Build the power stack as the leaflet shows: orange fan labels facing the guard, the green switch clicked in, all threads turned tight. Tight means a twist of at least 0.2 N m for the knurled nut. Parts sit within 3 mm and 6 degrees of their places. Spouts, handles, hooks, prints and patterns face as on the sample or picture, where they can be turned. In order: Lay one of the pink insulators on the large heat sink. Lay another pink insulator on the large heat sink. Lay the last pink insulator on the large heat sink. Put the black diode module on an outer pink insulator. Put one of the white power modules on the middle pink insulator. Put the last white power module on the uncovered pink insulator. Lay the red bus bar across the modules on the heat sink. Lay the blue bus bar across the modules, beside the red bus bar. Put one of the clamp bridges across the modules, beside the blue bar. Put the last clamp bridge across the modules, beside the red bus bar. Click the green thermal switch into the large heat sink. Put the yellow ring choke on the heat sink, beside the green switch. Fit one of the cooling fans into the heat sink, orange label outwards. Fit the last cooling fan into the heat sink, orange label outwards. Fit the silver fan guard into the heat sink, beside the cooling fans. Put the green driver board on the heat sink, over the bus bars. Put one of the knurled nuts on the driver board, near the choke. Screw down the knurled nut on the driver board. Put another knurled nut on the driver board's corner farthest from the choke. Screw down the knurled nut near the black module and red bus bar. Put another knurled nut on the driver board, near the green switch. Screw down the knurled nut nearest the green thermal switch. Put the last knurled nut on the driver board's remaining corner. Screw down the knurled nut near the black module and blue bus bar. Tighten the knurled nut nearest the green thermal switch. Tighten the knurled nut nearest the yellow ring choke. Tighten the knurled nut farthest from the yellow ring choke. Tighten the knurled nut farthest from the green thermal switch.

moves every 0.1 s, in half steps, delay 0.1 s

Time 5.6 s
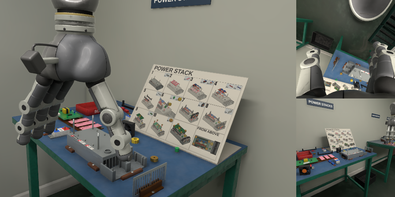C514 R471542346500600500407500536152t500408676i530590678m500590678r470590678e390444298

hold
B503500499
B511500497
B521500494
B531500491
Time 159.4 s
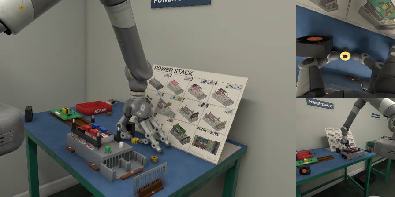C514 R493595467500600500587500451029t500473658i530624657m500525660r470622659e460450413

Rt500502499i500493506m500497498r500494505
Rt500503501i500502498m500496501r500503498
Rt500503500
Rt500499500m500501501
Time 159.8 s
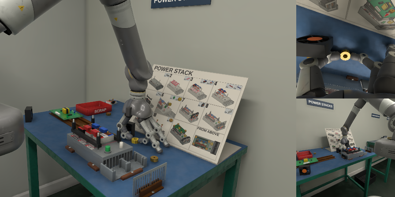C514 R493595467500600500587500451025t500474658i530623659m500522660r470622659e460450413

Rt500500499i500501500m500498499r500500499
Rt500502499i500493506m500496498r500493506
Rm500496498
Rt500503499i500491508m500495498r500492506
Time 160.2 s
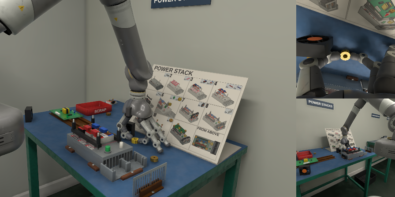C514 R493595467500600500587500451024t500474657i530618663m500522659r470619661e460450413

Rt500503499i500494504r500492506
Ri500495504r500492506
R498502500500500502500i500494504r500492505
Rt500503499i500492505r500492505
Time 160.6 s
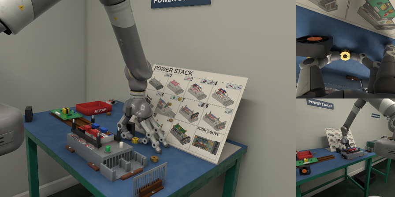C514 R493595466501600500587499451023t500474658i530616665m500521659r470615665e460450413

Ri500495504r500492505
R496500502i500492505r500492505
R496498502
R498496500i500497502r500492505
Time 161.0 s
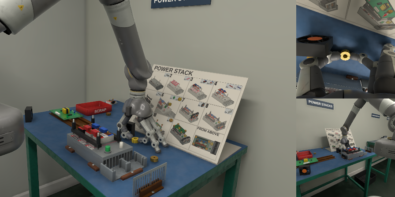C514 R493594466501600499587499451023t500474658i530611668m500521659r470611667e459450413

R498488500502498504500r500492505
R496464494500490504500r500493504e503482470
R496438484500480502500r500493504
R493420470502462502500
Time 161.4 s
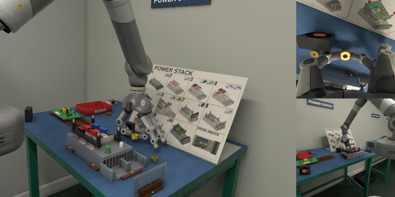C514 R493587465500600500591499458023t500474658i530608670m500521659r470602672e458445407

R489414460500446502500
R489418452500436500500
R487430450500432502500
R485454448498430502500
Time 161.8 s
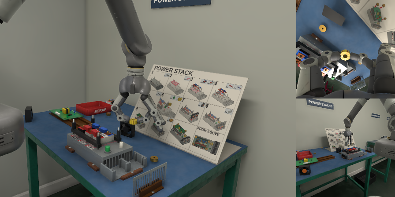C514 R490569455501600501600499504023t500475658i530608670m500521659r470600674e451433392

R487478446498428502500
R487494448498428502500
R487498448498430500500e497488458
R485500448500430500500
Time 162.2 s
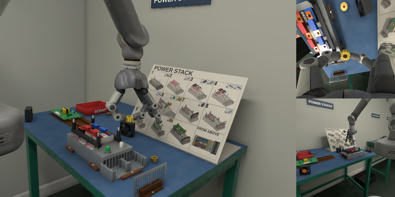C514 R487566443501600500582500557023t500475658i530608670m500521659r470600674e449429382

R485502446500430502500
R487514448498432502500
R489526454498436500500
R491540466500452500500
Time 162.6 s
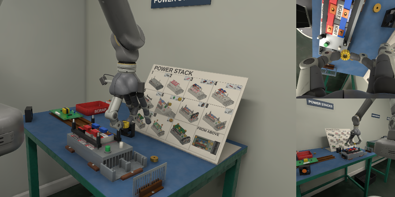C514 R484569431500600500542500591023t500475658i530608670m500521659r470600674e448427375

R492546476500468500500
R496536486500484500500
R498520496500494500500
R500508500
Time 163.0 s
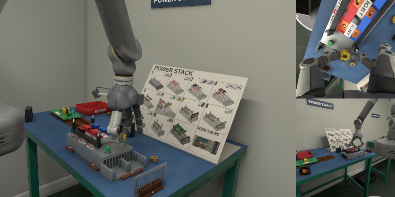C514 R483577428500600500527500596023t500475658i530608670m500521659r470600674e453430375

hold
hold
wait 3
R498502500
R498508500
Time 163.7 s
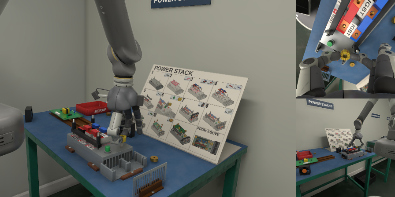C514 R483577428500600500527500596023t500475658i530608670m500521659r470600674e453430375

R500514500
R500516500
R500516500
R500516500
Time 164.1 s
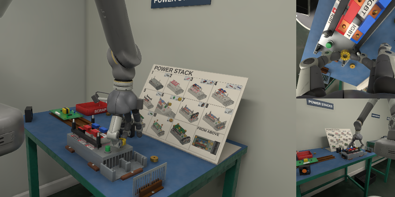C514 R483581428500600500527500596023t500475658i530608670m500521659r470600674e455432377

R500514500
R500508500
R500504500t500502499i500502498
Rt500501500i500501499m500499500
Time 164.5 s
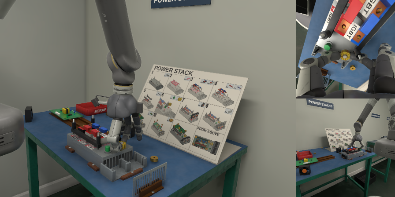C514 R483583428500600500527500596023t500474658i530607671m500521659r470600674e457433378

Rt500499500i500501499m500501500
Rt500498500i500503498m500502500
Rt500496500m500503500
Rt500496500m500504500
Ri500506496r500503498
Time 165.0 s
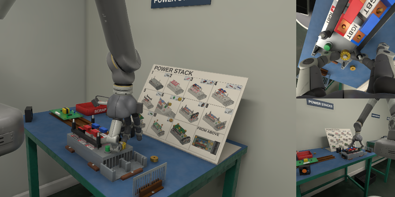C514 R483583428500600500527500596028t500472658i530604673m500524660r470600674e457433378

Ri500512492m500503500r500514492
Ri500509493r500519488
Ri500514489r500518488
Rr500512491
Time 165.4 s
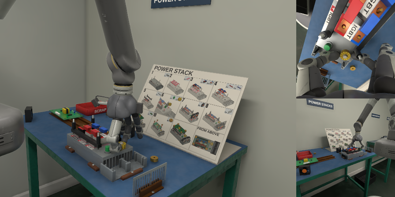C514 R483583428500600500527500596034t500470658i530611668m500527660r470615665e457433378

Ri500510492r500507494
hold
hold
R500492500i500505496r500503497
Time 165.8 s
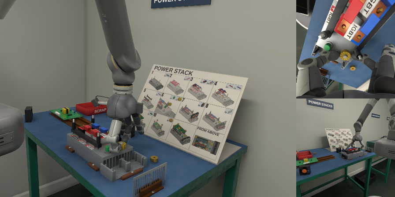C514 R483583428500600500527500596035t500469658i530617664m500527660r470622660e457433378

R500480500i500505496r500504496
R498456500i500505496
R498436500i500505496
R500426498r500503497
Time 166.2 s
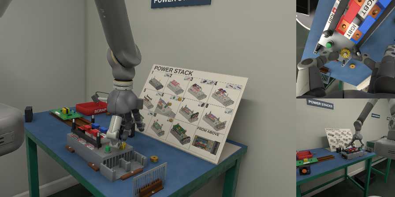C514 R483576428501600500527500596035t500469658i530622660m500527660r470622660e450428374

R500428500e452474473
R500450500
R502476500
R502492502
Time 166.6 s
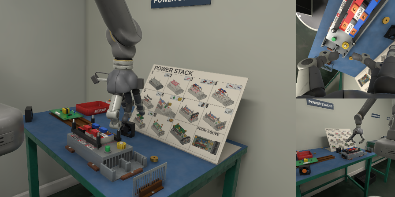C514 R483563428501600500527500596035t500469658i530624657m500527660r470621660e442424370

R500498500r500503497
hold
hold
Rm500501501r500505496
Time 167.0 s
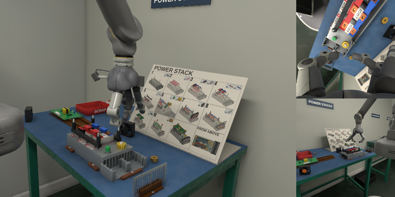C514 R483562428500600500527500596035t500469658i530625657m500527660r470620661e442424370

Rt500493508i500495504m500508507r500501499
Rt500477518i500485511m500527517r500490507
Rt500456520i500474517m500548518r500476516
Rt500447511i500472516m500552510r500473516
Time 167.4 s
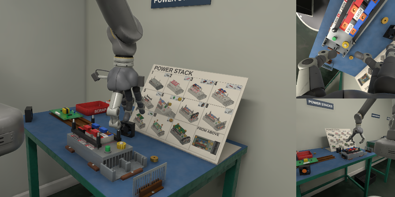C514 R483562428500600500527500596082t500449675i530611667m500554677r470612667e442424370

Rt500464503i500480511r500479511
Rt500477497m500517498
Rt500490497
hold
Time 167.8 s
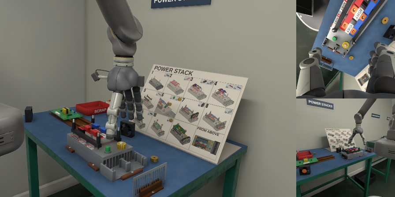C514 R483562428500600500527500596152t500410677i530591678m500590678r470591678e442424370

Rt500502499i500495500m500496500r500495500
R500500502t500511500i500487500m500488500r500487500
R500500504t500511500
R502500512498500502500t500510499i500490499m500490499r500489499
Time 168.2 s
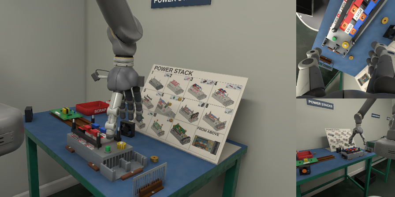C514 R483562428500600500527500596139t500417677i530580679m500580679r470580678e442424370

R502500520498502502500t500508499i500490499m500490499r500489499
R502500526498504502500t500507500i500489500m500489500r500488500
R499500530496506502500t500506500i500488500m500488500r500487500
R501500534496504502500t500507499i500487500m500488500r500487500
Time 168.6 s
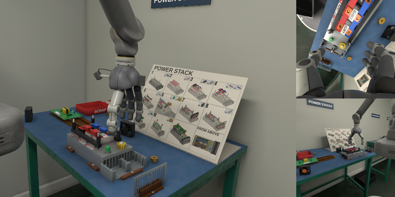C514 R483562434498600498530503595118t500425676i530567678m500567678r470566678e446426374

R501500534496504502500t500508499i500488500m500488500r500488500
R501500532496504502500t500508499i500488500m500488500r500487500
R501498532498504500500t500509500i500488500m500488500r500487500
R499500534498504502500t500510500i500488500m500488500r500488500
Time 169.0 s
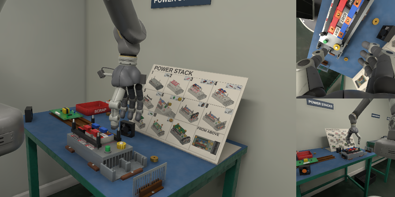C514 R483562441497600495533506594095t500434676i530552678m500553678r470550678e450429378

R499500532496504502500t500511500i500488500m500488500r500488500
R501500532496504502500t500511500i500488500m500488500r500488500
R501500534498506502500t500511500i500488500m500488500r500488500
R501500532498506502500t500512500i500488500m500488500r500489500
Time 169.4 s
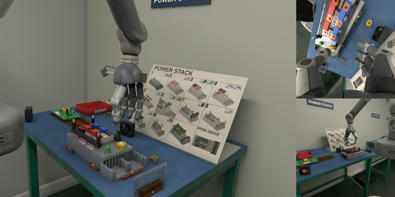C514 R483562449495600492537509593069t500446676i530538678m500538678r470536678e454432384

R501500532496504500500t500512500i500495500m500495500r500495500
R501500532496504500500t500512500i500495500m500495500r500496500
R501500534496504502500t500512500i500497500m500496500
R501500532496504502500t500512500
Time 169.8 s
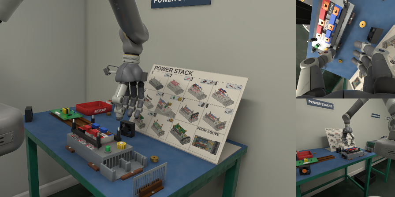C514 R484562456493599489540513591048t500459676i530530678m500531678r470529678e457436390

R501500532498504502500t500501500m500499500r500499500
R499500532498504502500t500503499i500497499m500497499r500497499
R501500532496504502500t500501500i500501500m500500501r500501500
R501500534496504500500t500504499i500499500m500499500r500499500
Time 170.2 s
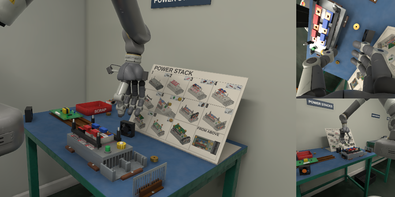C514 R484562463491599487542516589040t500464676i530528678m500528678r470528677e460440395

R501500534496504500500t500506499i500499500m500499500r500499500
R501500532496506502500t500502500i500500501m500500499r500501500e514522522
R501500532496506502500i500499500r500500501
R501500532496504502500t500503500i500498500m500499500r500499500
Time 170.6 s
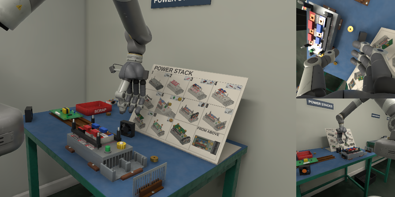C514 R484562470490598484546519587037t500467675i530528678m500528677r470528678e462445401

R499500534498504500500t500500501i500500499m500500501r500501500
R501502532498504500500t500503499i500499499m500499500r500499499
R501504532496504502500t500500501i500502500m500501500r500501500
R501516532496504502500
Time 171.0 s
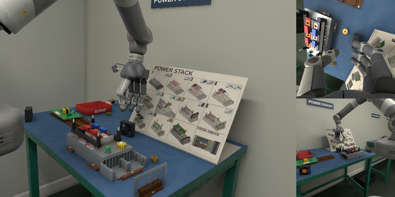C514 R484563478488598481548522585035t500469675i530527677m500527678r470528677e463450408

R501532530496504500500
R502544524
R500548518500502500500
R500536508500502500500
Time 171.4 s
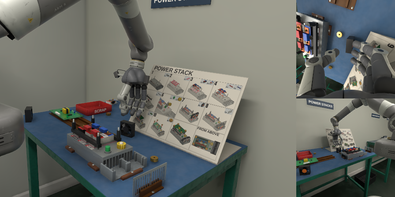C514 R484572483487597479550524583036t500469676i530529678m500528678r470528678e465458415

R500518502
R500506500
hold
hold
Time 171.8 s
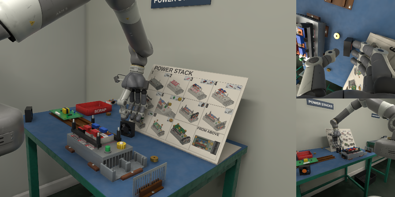C514 R484574484487597479551524583036t500469676i530529678m500528678r470528678e466459416

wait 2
R498502500
R498506502
R500512502
R500520500
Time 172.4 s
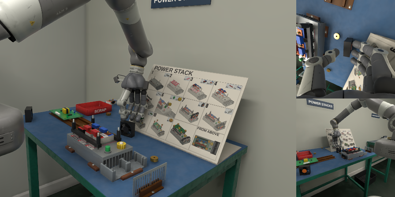C514 R484575484487597479551524583036t500469676i530529678m500528678r470528678e466460417

R500524500
R500520500
R500514500
hold
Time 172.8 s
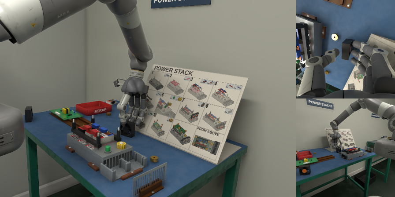C514 R484580484487597479551524583036t500469676i530529678m500528678r470528678e467462418

R500502500
Rt500505499i500497500m500496500r500497500
Rt500506499i500490500m500490500r500491500
Rm500496500r500496500
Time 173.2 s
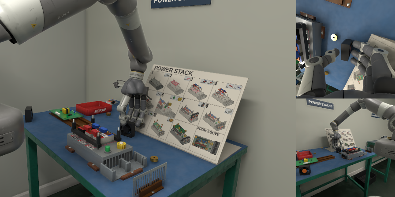C514 R484580484487597479551524583033t500470676i530527678m500527678r470527678e467462418

Rt500505500i500496500m500495500r500496500
Rt500504500i500497500m500497500r500496500
Rt500501500i500499500m500499500r500499500
Rt500506498i500496499m500497499r500497499
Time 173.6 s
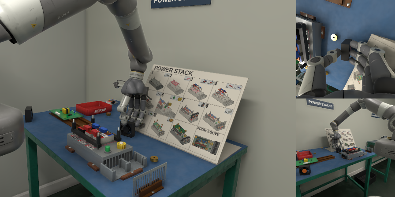C514 R484580484487597479551524583023t500474676i530521678m500521678r470522678e467462418

Rt500511496i500493498m500495498r500495498
Rt500513495m500494498r500494498
Rt500514496i500492498m500493498r500493498
Rt500513496
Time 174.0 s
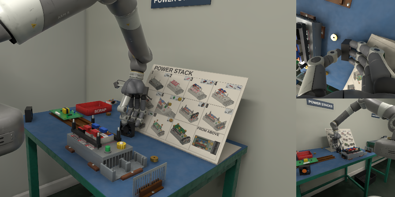C514 R484580484487597479551524583021t500476675i530520678m500521678r470521678e467462418

Ri500492497m500492498
Rr500492498
hold
R500496500e506502496
R500486498500502500500
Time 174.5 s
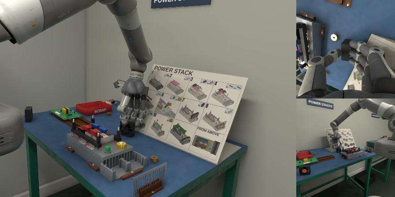C514 R484580484487597479551524583021t500476675i530519678m500520678r470521678e467462417

R500464488500508498500
R498442474500516496500
R499426454502530494500
R499420434502544492500
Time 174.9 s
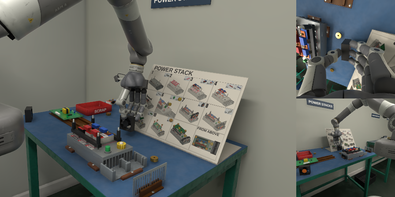C514 R484569478488598482562522575021t500476675i530519678m500520678r470521678e464452410

R497416416502556492500
R496418408502562492500
R498430406502564492500
R498446406502564494500
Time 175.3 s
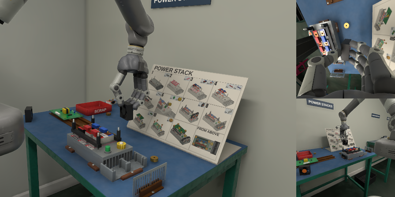C514 R483551459489599490591514540021t500476675i530519678m500520678r470521678e451432391

R498468404500566494500
R496488406500564496500
R496504406502564498500
R498516406504564498500
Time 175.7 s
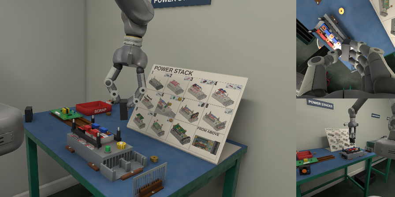C514 R483548437489599498599511491021t500476675i530519678m500520678r470521678e436422379

R498534406504564500500
R498552406502564502500
R497564414502560502500
R497568424502552502500e520504480
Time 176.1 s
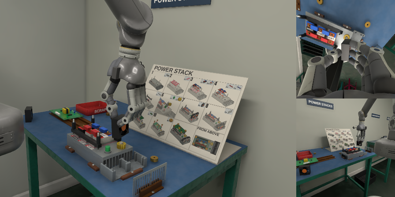C514 R482559417490599507583512445021t500476675i530519678m500520678r470521678e431420373

R497562444502538502500
R499550464502524500500
R498532484
R500514494498502500500
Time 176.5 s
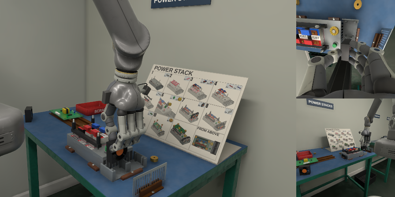C514 R482570408490599510569514429021t500476675i530519678m500520678r470521678e437422371

R500504498
R500500500500500500500
hold
hold
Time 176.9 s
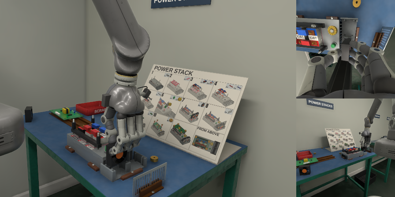C514 R482570408490599510569514429021t500476675i530519678m500520678r470521678e438422371

R500500502
hold
hold
hold
R500502500502502502500
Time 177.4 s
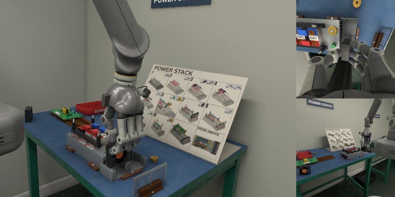C514 R482571408490599510569514429021t500476675i530519678m500520678r470521678e438422371

R500508500504504504500
R502510498506504506500
R502510500
R500510500502502502500
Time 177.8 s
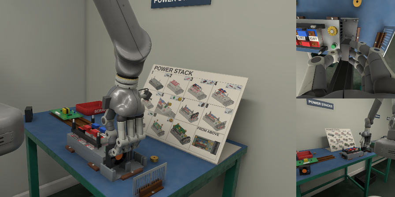C514 R482572408487598513567518428021t500476675i530519678m500520678r470521678e442424370

R500510500
R500510500
R500510500
R500510500
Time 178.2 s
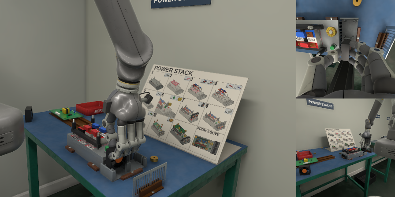C514 R482575408487598514566519428021t500476675i530519678m500520678r470521678e444425370

R500512500
R500512500
R500510500
R500510500
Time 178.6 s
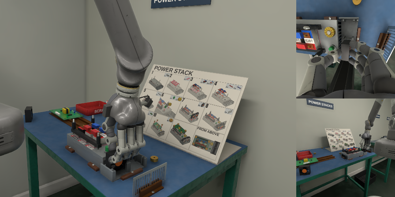C514 R482577408487598514566519428021t500476675i530519678m500520678r470521678e446426371

R500510500
R500508500t500508497i500495498m500495498r500495498
R500504500t500502500i500499500m500499500r500499500
Rt500499500i500501500m500501500r500501500
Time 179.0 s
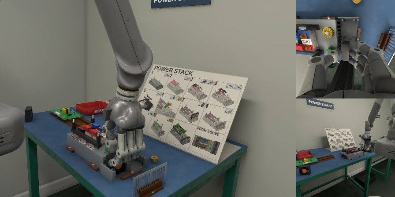C514 R482579408487598514566519428021t500476675i530520678m500520678r470521678e448427371

Rt500498500i500502500m500502500r500503500
Rt500497500i500503500m500503500r500503500
hold
hold
Ri500503500m500502500r500502500
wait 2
